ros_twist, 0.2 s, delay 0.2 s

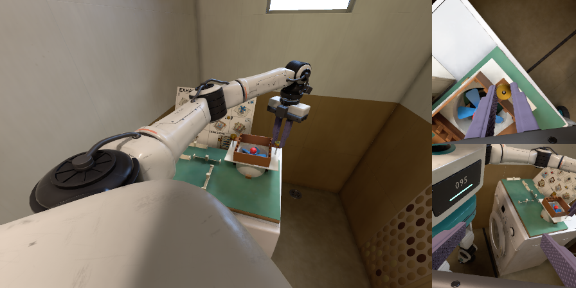R 335 -119 442, -26 77 -58, 92 38 8, 128. L 575 443 158, -1 -1 -100, 22 -98 0, 23. Base. Head 63 36. Camera 110 78 537, 37 72 -58, 89 -46 0

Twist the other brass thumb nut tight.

right_twist: {linear: {x: 0.000, y: 0.000, z: 0.000}, angular: {x: 0.00, y: 0.00, z: 0.00}}
right_gripper: {position: 0.128}
left_twist: {linear: {x: 0.000, y: 0.000, z: 0.000}, angular: {x: 0.00, y: 0.00, z: 0.00}}
left_gripper: {position: 0.036}
cmd_vel: {linear: {x: 0.000, y: 0.000}, angular: {z: 0.00}}
head: {pan: 0.00, tilt: 0.00}
